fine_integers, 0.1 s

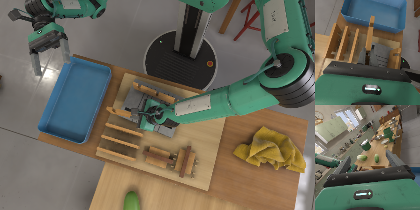R 605 -248 405, 76 65 -7, 58 -72 -38, 110. L 603 11 169, 15 -63 -76, -98 -22 -1, 12. Camera 700 180 1051, -19 -11 -97, -45 90 -2
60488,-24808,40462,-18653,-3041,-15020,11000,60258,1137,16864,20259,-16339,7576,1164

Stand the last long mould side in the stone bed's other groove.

60480,-24774,40474,-18655,-3045,-15033,11000,57784,4037,14379,18954,-17394,7033,0
